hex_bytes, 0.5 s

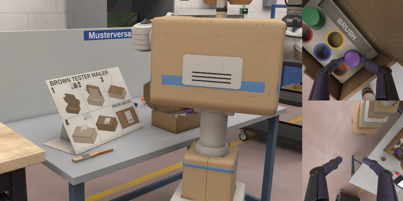R 570 176 1522, 0 100 0, -95 0 32, 52, tips 0 -35 146, 0 34 146. L 204 495 1725, -17 98 -1, -3 0 100, 36, tips 0 26 146, 0 -27 146. Base. Camera 548, 0 25 97, 100 -2 0

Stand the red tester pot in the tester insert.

80080080080080080095D800800800800800800814800785800800800A7A80082C8028007E8804800800800
